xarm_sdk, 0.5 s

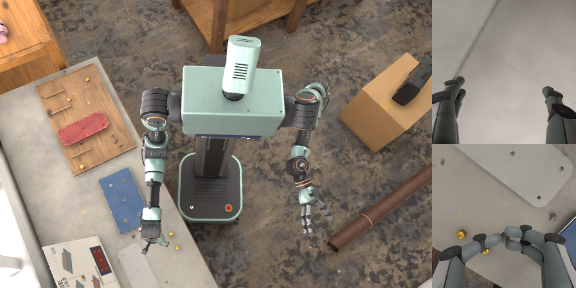R 427 -271 907, 8 -1 -100, -38 -93 -2, 5, tips 0 -13 129, 12 9 131, -12 9 131. L 387 371 1170, 90 36 -23, -43 78 -45, 126, tips 0 75 145, 12 -74 147, -12 -74 147. Base. Camera 607 -118 2539, -37 6 -93, 0 100 7
right.set_servo_cartesian([427.5, -271.2, 907.5, -178.9, -4.6, -22.2])
right.set_gripper_position(31)
right.move_thumb(0.0, -12.7, 129.2)
right.move_index(11.5, 8.9, 130.5)
right.move_middle(-11.5, 9.2, 130.8)
left.set_servo_cartesian([386.8, 371.2, 1170.4, -117.1, 59.6, -91.8])
left.set_gripper_position(850)
left.move_thumb(0.0, 75.1, 145.4)
left.move_index(11.5, -74.1, 146.5)
left.move_middle(-11.5, -74.1, 146.5)
base.move(0.0, 0.0, 0.0)

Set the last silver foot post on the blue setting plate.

right.set_servo_cartesian([365.8, -361.9, 943.3, -179.8, -9.6, -22.1])
right.set_gripper_position(0)
right.move_thumb(0.0, -9.2, 127.6)
right.move_index(11.5, 6.4, 129.1)
right.move_middle(-11.5, 6.8, 129.3)
left.set_servo_cartesian([384.9, 370.9, 1171.0, -117.0, 59.7, -91.7])
